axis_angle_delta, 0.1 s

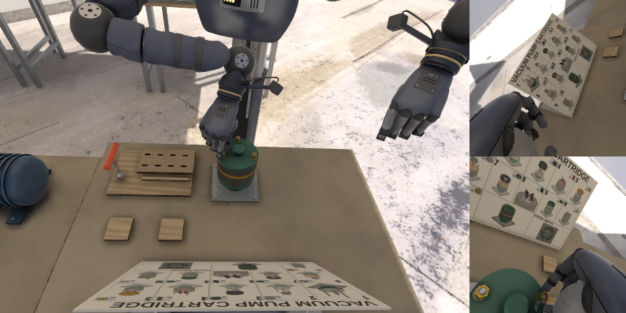R 429 39 999, 3 0 -100, 99 -16 3, 6, tips 16 32 124, 15 61 126, 7 45 63, -10 42 56, -22 42 51. L 418 371 1150, 1 -1 -100, -91 42 -1, 15, tips 17 -26 106, 17 -68 108, 7 -44 74, -10 -40 66, -21 -39 59. Base. Camera 865 143 1490, -65 -11 -75, -23 97 6

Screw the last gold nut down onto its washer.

right position: 0.1 -0.1 0.1; rotation: 0.00 0.01 1.00 25.8; gripper: 0.8; thumb: 0.0 -0.1 0.0; index: 0.0 0.1 0.0; ring: 0.0 0.0 0.0; little: 0.1 -0.1 0.0
left position: 0.0 -0.1 0.0; rotation: 0.98 0.17 0.11 0.1; gripper: 1.5; thumb: 0.0 0.1 0.1; index: 0.0 0.0 0.0; middle: 0.0 0.0 0.0; ring: 0.0 0.1 0.0; little: 0.0 0.0 0.0
base: 0.0 0.0 0.0
